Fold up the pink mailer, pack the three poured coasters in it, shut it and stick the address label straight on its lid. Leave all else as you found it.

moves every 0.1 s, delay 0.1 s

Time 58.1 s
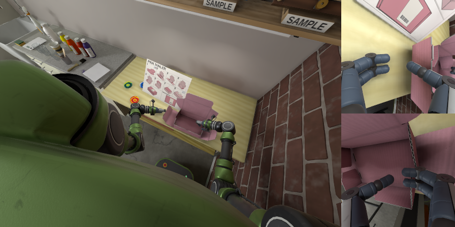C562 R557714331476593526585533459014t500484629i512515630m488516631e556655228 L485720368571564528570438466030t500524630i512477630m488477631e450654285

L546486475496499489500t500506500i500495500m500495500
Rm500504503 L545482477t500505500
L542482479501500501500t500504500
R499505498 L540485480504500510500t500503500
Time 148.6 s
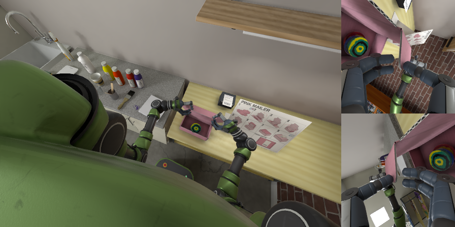C562 R567675330437541566515590458015t500483629i512516630m488514630e552656218 L535675346591541490542410514015t500518629i512485630m488486630e453656267

R537498485484502516500 L465498520478498503500
R540499482483503517500 L462499520476498502500
R538500481483503517500 L461500519476497502500t500501500
R536501482483503517500 L464501517476497503500
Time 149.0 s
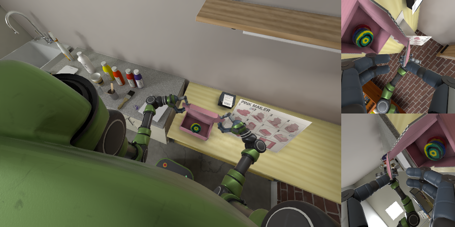C562 R578674325430540559497581441029t500476629i512523630m488522630e556656221 L524674352589540480545419538029t500523630i512478630m488478630e454656271

R531505488483504517500 L471505518476496504500
R526511495482504517500 L480511518476496504500
R520517504482505516500 L491517518476495505500
R516522511481505515500 L499522519477495506500
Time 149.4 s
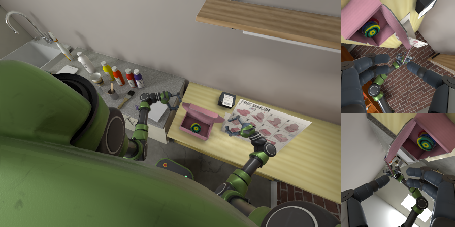C562 R589676321425537555479566428029t500476629i512523630m488522630e560655224 L514676358589537473545434560030t500524630i512477630m488478630e454655277

R513525515481505514500 L505525519477495506500
R511526517481505514500 L507526519477495506500
R510527517481505514500 L507526519477495506500
R510525516482506513500 L506525518478495507500
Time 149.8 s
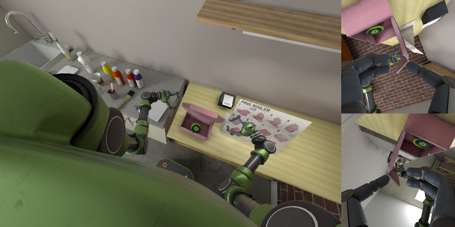C562 R594684325421535551466544417029t500476629i512523630m488522630e566654229 L515684365588534468545456578030t500524630i512477630m488478630e454654284

R507517511486504509500 L505518512485496505500
R503509506
hold
L499499499
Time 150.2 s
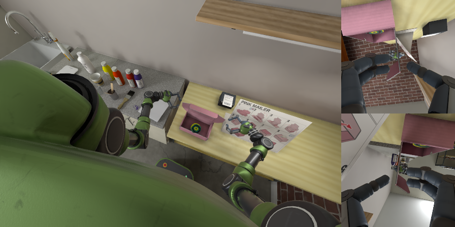C563 R597690329419533549457525413029t500476629i512523630m488522630e570653233 L517691369588533465543475587030t500524630i512477630m488478630e455653290

L499499499
L499499500500500500500
hold
hold
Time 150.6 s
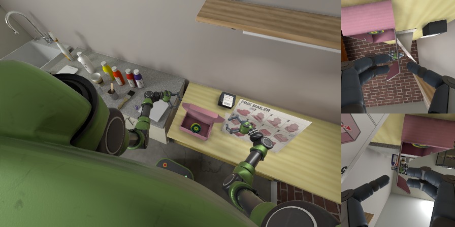C562 R597690330420534549457524413029t500476629i512523630m488522630e570653233 L517691369588533466543475587030t500524630i512477630m488478630e455653290

R493499502500501500500t500501500i500499500 L508499497t500499499
R486499505t500504498i500497499m500497499 L515499494500501500500t500496498i500502499m500502499
R481499507t500504500i500495500m500496500 L520499491t500495500i500504500m500504500
R480499508t500504501m500496501 L520499490i500504501m500504501
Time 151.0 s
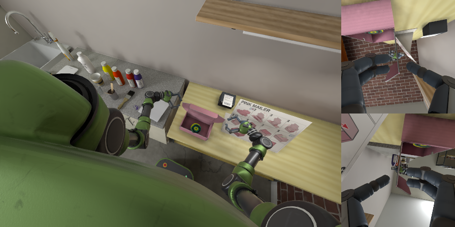C563 R596690330420534549457524413028t500477629i512522630m488522630e569653232 L518691369588533465543476587029t500524629i512477630m488478630e455653290

R481500508t500503502i500496501m500496501 L519500490t500496501i500504501m500504501
R482500507t500504500i500495500m500495500 L517500490t500496500i500505500m500504500
R487500505t500501500i500499500m500499500 L512500493t500499500i500501500m500501500
Rt500505497i500496498m500497498 L506499496t500497499i500503499m500503499
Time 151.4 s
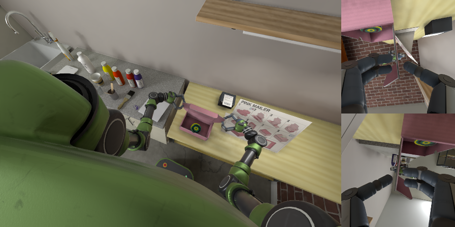C562 R589690333420534550456524413017t500482630i512517631m488517631e566654232 L525691366588533465544476586018t500518629i512483631m488483631e456653288

Rt500502499i500499499m500499499 Lt500498500i500502500m500503500
Rt500504498i500496499m500496499 Lt500498499i500502499m500502499
Rt500503502i500496501m500496501 Lt500498501i500503501m500502501
Lt500496501i500504501m500504501
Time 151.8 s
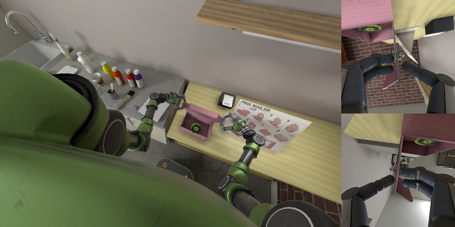C562 R587691334420534550456524413011t500485628i512514629m488515629e566654231 L527691365588533465544476586013t500515629i512485630m488485630e457653287

Rt500503502i500496501m500496501 Lt500496501i500504501
Rt500499500i500495500m500495500 Lt500495500i500505500m500505500
Rt500499500i500495500m500495500 Lt500495500i500506500m500506500
Ri500499500m500495500 Lt500495500i500500499m500506500
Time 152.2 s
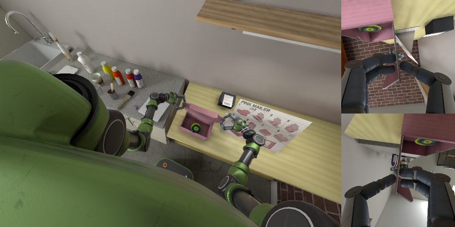C562 R587691334420534550456524413005t500488630i512510631m488510631e565654231 L527691365588533465544476587006t500512630i512488631m488489631e457653287

Rt500503498i500499499m500500499 Lt500499499i500502499m500501499
Rt500507496i500497498m500498498 Lt500496497i500505497m500502498
Rt500510494i500494496m500496497 Lt500493494i500509495m500504496
Ri500492496m500495497 Lt500490493i500510495m500506496
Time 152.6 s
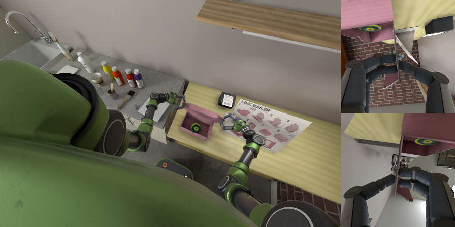C562 R587691334420534550456524413002t500488629i512508631m488506630e566654231 L527691365588533465544476587001t500509630i512489631m488493631e457653287

Rt500508495i500491495
R500499499501501500500m500495497 L499499498500499500500
R499501496504505500500 L497501496502495498500i500509495m500506497
R497503492507510500500 L495503492504490495500
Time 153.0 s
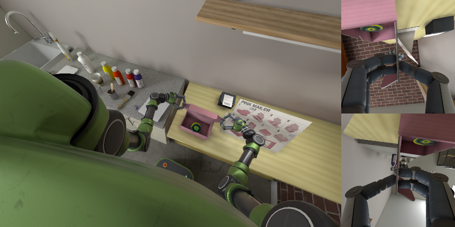C562 R587691334420534550456524413000t500490628i512508630m488505629e565654231 L527691365588533465544476587000t500508629i512491631m488493630e457654287

R494505487511512499500 L493505488508488492500
R493506485515512497500 L492506485511488490500
R492507483517511496500 L491507483513489488500
R493508483518511497500 L491508483514489488500
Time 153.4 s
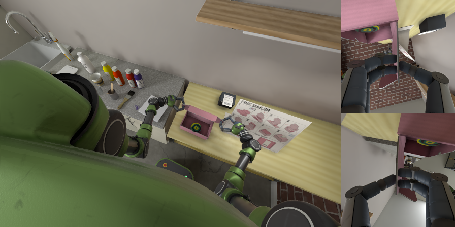C562 R586691332426529561448533422000t500490628i512507630m488505629e560655225 L526692363593528477532467589000t500508629i512491631m488493630e455655279

R492509483517512498500 L491509483512489487500
R493509484516513500500 L491509484510487488500
R495507487511515503500 L493507488504485489500
R497503492506516507500 L496504492498484491500
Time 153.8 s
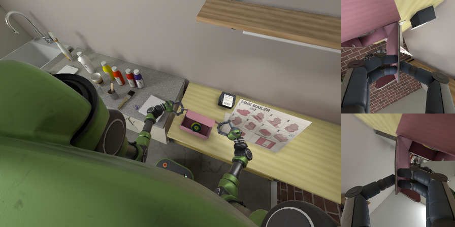C562 R583694327436518575440548436000t500490628i512506630m488506629e553656219 L523694358598517492516452586000t500508629i512492630m488493630e454656270

R497501496500516510500 L499501495491484494500
R496499498495514512500 L501500496488486498500
R490499499491511511500 L506500492486489501500
R484499500489507510500 L510500487486493503500
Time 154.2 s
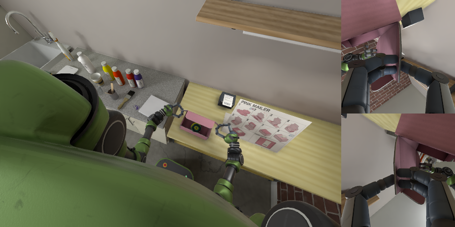C562 R583694326447511584428546448000t500490629i512506630m488506629e548655213 L523694356599510506499454589000t500508629i512492630m488492630e452655262

R478499502490503507500t500508496i500495497m500493497 L515499483488497504500
R475498503491501505500t500505498i500496498m500496498 L517498481491499504500t500494496i500505497m500505498
R479498503495499502500t500501500i500498499m500499499 L515499484495501503500t500498500i500503499m500501500
R484499501t500499501i500498498m500501499 L510500488t500501501i500501499m500499500
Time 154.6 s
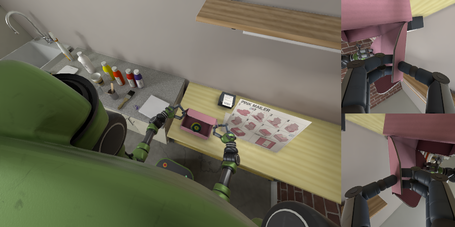C562 R579694326452515587419532450000t500490627i512508631m488505629e544655206 L526694353598515513493468595000t500508627i512491631m488493630e450655254

R489499500501498499500t500498501i500497496m500501498 L507500491501502500500t500502501i500502497m500498498
R491499499t500499501m500500498 L505500493502502500500t500501501i500504496m500500498
R492499499502497498500t500498502i500497496m500501498 L504500493t500502502i500503496m500499498
R492499498t500495502i500501496m500505499 L503500493502503500500t500505503i500500496m500496499
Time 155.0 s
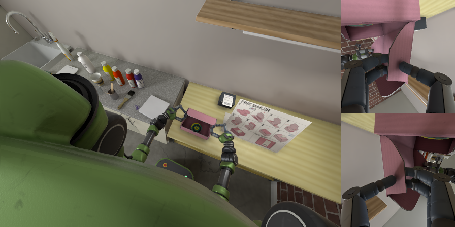C562 R575694326452517586419529449005t500488626i512513634m488509630e543654204 L528694350598516512493471595005t500510626i512486634m488490631e448654253

R492500498501496497500t500491504i500505496m500510500 L503500492503504501500t500510503i500496496m500491499
R491500498500494497500t500491504i500504496m500509500 L503500492502506502500t500509504i500498496m500493500
R491500499499492497500t500488504i500507497m500508501 L504501492502508503500t500513503i500493496m500492500
R492501499498490497500t500489502i500507498m500506501 L504501492501510503500t500510503i500494498m500495501
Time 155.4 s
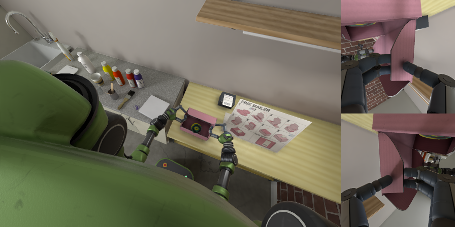C562 R573694326450517585421531447020t500480629i512518630m488517630e543654204 L528694348598516509496469595019t500518628i512483630m488483630e448654252

R492501499497490497500t500490501i500506501m500505501 L504501492501510504500t500510501i500493500m500495500
R494500498497489496500t500492500i500505502m500505501 L503500494501511504500t500508500i500495502m500495500
R502496495497488495500 L495496499503512505500
R513491491497487493500t500496500i500503501m500505500 L486491505504513506500t500504499i500496501m500495500
